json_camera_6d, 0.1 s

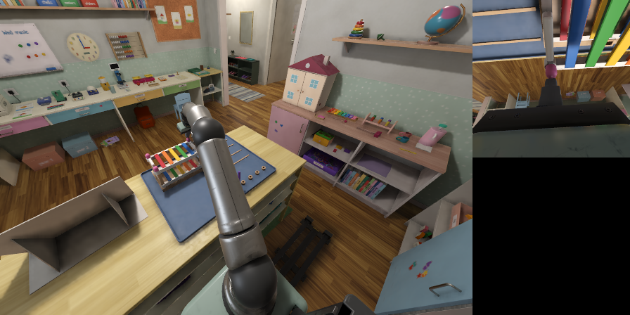R -293 -134 956, -32 42 85, -74 45 -50, 0. Base. Camera 733, 0 -75 -67
{"arm": {"position": [-0.293, -0.134, 0.956], "rotation": [0.588, 0.791, -0.165, -0.742, 0.447, -0.499], "gripper": 0.000}, "base": [0.000, 0.000, 0.000]}

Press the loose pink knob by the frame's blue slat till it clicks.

{"arm": {"position": [-0.284, -0.139, 0.940], "rotation": [0.590, 0.787, -0.179, -0.745, 0.446, -0.496], "gripper": 0.039}, "base": [0.000, 0.000, 0.000]}
